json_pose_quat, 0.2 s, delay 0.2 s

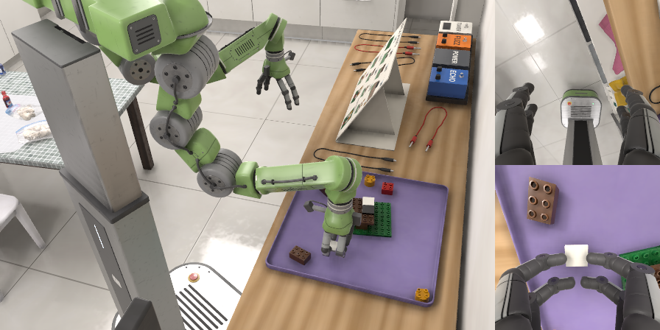R 248 -496 32, 0 0 -100, 92 40 0, 25, tips 19 -21 131, 18 20 131, -18 12 128, -18 -11 128. L 580 51 107, 0 0 -100, 0 -100 0, 126, tips 18 74 147, 18 -74 147, -18 -74 147, -18 74 147. Base. Camera -465 -1054 1068, 48 60 -64, 73 -67 -9
{"right": {"position": [0.248, -0.496, 0.032], "rotation": [0.001, -0.546, -0.837, 0.002], "gripper": 0.025, "thumb": [0.019, -0.021, 0.131], "index": [0.018, 0.020, 0.131], "middle": [-0.018, 0.012, 0.128], "ring": [-0.018, -0.011, 0.128]}, "left": {"position": [0.580, 0.051, 0.107], "rotation": [0.000, -1.000, 0.000, 0.001], "gripper": 0.126, "thumb": [0.018, 0.074, 0.147], "index": [0.018, -0.074, 0.147], "middle": [-0.018, -0.074, 0.147], "ring": [-0.018, 0.074, 0.147]}, "base": [0.000, 0.000, 0.000]}

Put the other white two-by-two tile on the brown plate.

{"right": {"position": [0.302, -0.501, 0.052], "rotation": [-0.002, -0.786, -0.618, 0.001], "gripper": 0.011, "thumb": [0.019, -0.016, 0.128], "index": [0.018, 0.011, 0.128], "middle": [-0.018, 0.011, 0.128], "ring": [-0.018, -0.010, 0.127]}, "left": {"rotation": [0.001, -1.000, 0.000, 0.001]}}
